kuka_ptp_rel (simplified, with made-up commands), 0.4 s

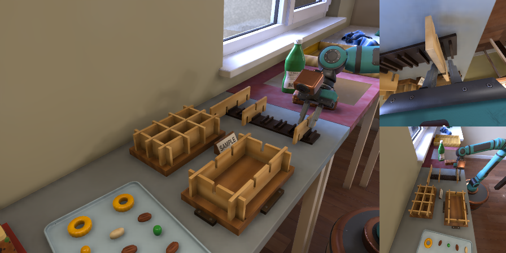R joints -28 -20 116 35 74 -79, 387 312 1013, -10 57 -82, -99 -17 0, 27. Camera -42 1106 1488, 70 -51 -50, -60 -80 -4

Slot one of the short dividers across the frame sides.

PTP_REL {A1 -0.23, A2 -0.12, A3 0.03, A4 -0.43, A5 -0.19, A6 0.22}
GRIP(0.0)
